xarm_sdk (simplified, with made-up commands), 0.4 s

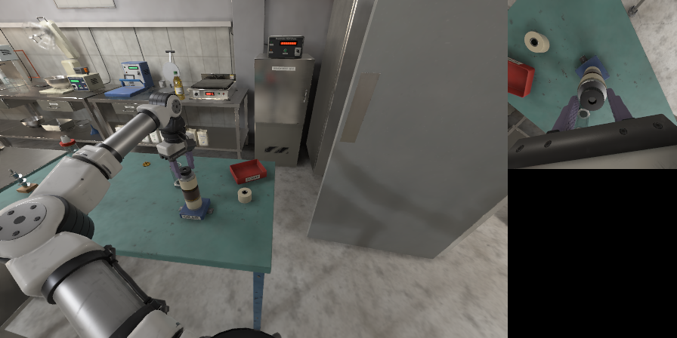R 795 152 210, 0 -1 -100, -80 60 -1, 51. Base. Camera 256 -13 593, 79 -12 -60, -14 -99 0
arm.set_servo_cartesian([795.1, 151.5, 210.0, -179.6, -0.3, -127.1])
arm.set_gripper_position(395)
base.move(0.0, 0.0, 0.0)

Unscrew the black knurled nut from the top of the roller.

arm.set_servo_cartesian([794.9, 152.0, 209.9, -179.4, -0.1, -175.1])
arm.set_gripper_position(86)
base.move(-0.2, 0.1, 0.0)
